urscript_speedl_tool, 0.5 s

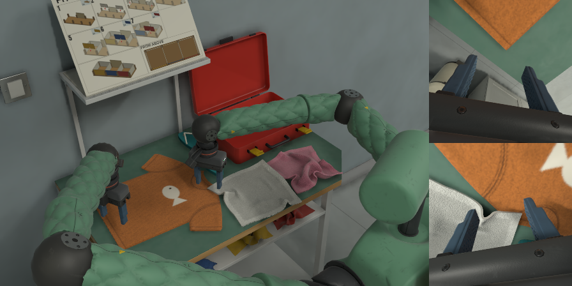R -55 1090 1311, 0 100 0, -93 0 38, 62. L -329 1051 1122, 0 100 0, 88 0 -47, 62. Camera 1978, -2 58 81, 100 3 0

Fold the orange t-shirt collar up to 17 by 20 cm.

speedl(in_tool([-0.017, 0.016, 0.019, 0.00, 0.00, 0.62]), a=5) # right
rq_move(151) # right
speedl(in_tool([0.036, -0.028, 0.057, 0.00, 0.00, 0.52]), a=5) # left
rq_move(151) # left
